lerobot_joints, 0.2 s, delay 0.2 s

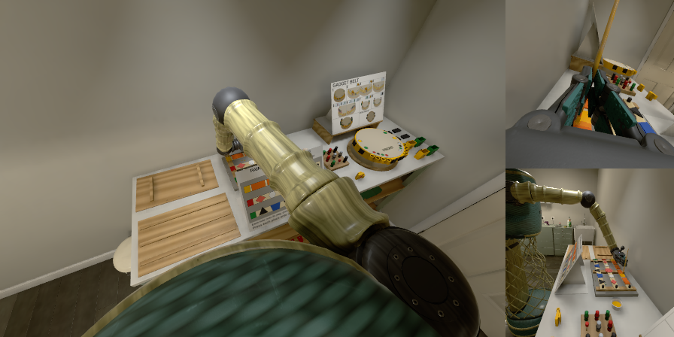R joints 94 -2 -5 65 -82 -90 -30, 835 -460 129, -9 -100 3, -100 9 1, 7. Torso joints 832. Base. Head -27 50. Camera 119 -35 826, 58 -29 -76, -45 -89 0
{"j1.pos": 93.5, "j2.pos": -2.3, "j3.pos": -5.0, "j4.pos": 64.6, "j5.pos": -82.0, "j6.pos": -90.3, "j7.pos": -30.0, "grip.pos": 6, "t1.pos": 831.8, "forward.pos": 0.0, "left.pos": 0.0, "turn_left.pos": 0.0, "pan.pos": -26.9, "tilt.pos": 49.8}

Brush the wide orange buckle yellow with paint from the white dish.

{"j1.pos": 95.2, "j2.pos": -3.0, "j3.pos": -5.2, "j4.pos": 70.1, "j5.pos": -81.6, "j6.pos": -89.4, "j7.pos": -26.0, "grip.pos": 0, "t1.pos": 831.6, "forward.pos": 0.1, "left.pos": 0.0, "turn_left.pos": 0.0, "pan.pos": -26.9, "tilt.pos": 49.8}
